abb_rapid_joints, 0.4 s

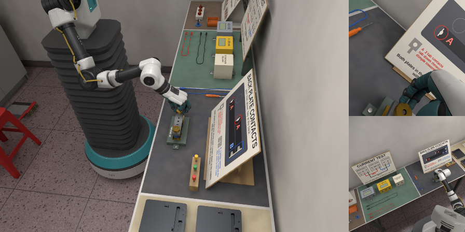R joints 19 24 94 25 -74 -2, 533 -363 92, 0 0 -100, 100 5 0, 22, tips 15 29 124, 24 66 125, 6 66 125, -10 40 59, -21 40 54. Torso joints 394. Base. Camera 676 -1169 877, -14 69 -71, 99 15 -5
MoveAbsJ [18.5,23.8,93.6,25.3,-74.0,-1.5], vmax, fine, tool0;
g_MoveTo 22.4;
Set_thumb [15.1,28.6,124.1];
Set_index [23.7,66.1,124.8];
Set_middle [5.9,66.0,124.9];
Set_ring [-9.8,40.1,59.3];
Set_little [-21.3,39.6,54.0];
Set_torso [393.8];
Set_base [0.0,0.0,0.0];

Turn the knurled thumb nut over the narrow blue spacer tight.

MoveAbsJ [23.4,8.4,85.7,-19.0,-83.2,46.3], vmax, fine, tool0;
g_MoveTo 7.8;
Set_thumb [16.5,40.2,120.9];
Set_index [22.6,59.6,123.2];
Set_middle [5.6,60.8,122.8];
Set_ring [-9.8,41.8,56.0];
Set_little [-21.3,40.6,52.0];
